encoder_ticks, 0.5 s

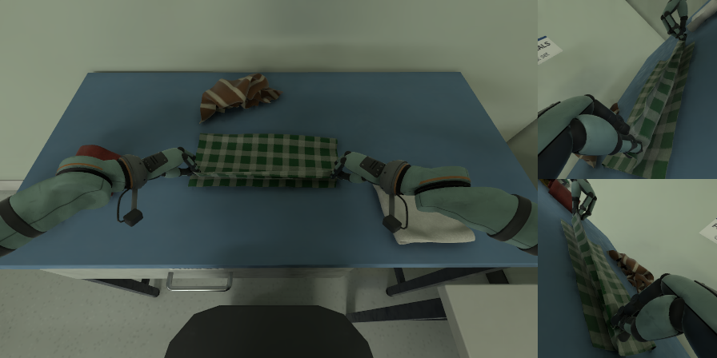R joints 29 68 -40 127 45 -30 34, 456 -150 835, 30 30 -91, 63 65 43, 0, tips 12 43 102, 19 41 105, 4 31 101. L joints 23 65 -30 123 65 -32 11, 465 169 836, 29 -32 -90, -61 67 -43, 0, tips 14 -38 105, 19 -44 106, 3 -38 105. Torso joints 194. Base. Head 0 48. Camera 165 0 1298, 52 0 -86, 0 -100 0
2379,2820,1589,3491,2557,1704,2436,0,12,43,102,19,41,105,4,31,101,2312,2786,1701,3448,2788,1689,2176,0,14,-38,105,19,-44,106,3,-38,105,194,0,0,2048,2048,2595

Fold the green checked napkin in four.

2455,2870,1591,3499,2643,1694,2448,0,17,66,88,15,20,94,5,28,99,2386,2815,1710,3451,2851,1653,2211,0,18,-73,86,14,-20,93,5,-28,99,194,0,0,2048,2047,2595
